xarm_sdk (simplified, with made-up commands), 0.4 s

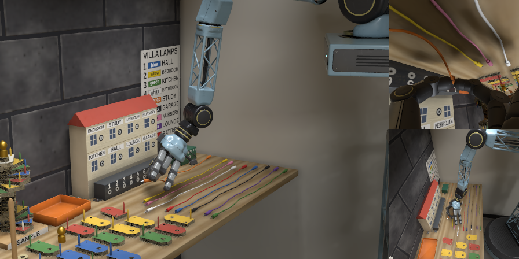R 734 -156 55, 54 37 -76, -43 90 13, 2, tips 0 -16 159, 30 126 156, 0 10 159, -30 126 155. Base. Camera 234 1792 709, 17 -96 -23, -98 -17 0
arm.set_servo_cartesian([734.3, -156.3, 54.6, 170.2, 39.8, -160.9])
arm.set_gripper_position(13)
arm.move_thumb(0.0, -15.7, 159.4)
arm.move_index(30.3, 126.0, 155.6)
arm.move_middle(0.0, 10.0, 158.7)
arm.move_ring(-30.3, 126.3, 155.4)
base.move(0.0, 0.0, 0.0)

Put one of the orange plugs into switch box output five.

arm.set_servo_cartesian([732.0, -178.8, 49.8, 169.6, 39.7, -184.5])
arm.set_gripper_position(0)
arm.move_thumb(0.0, 3.1, 145.9)
arm.move_index(30.3, 126.2, 155.4)
arm.move_middle(0.0, -13.9, 142.3)
arm.move_ring(-30.3, 125.8, 155.5)
base.move(0.2, 0.0, 0.0)
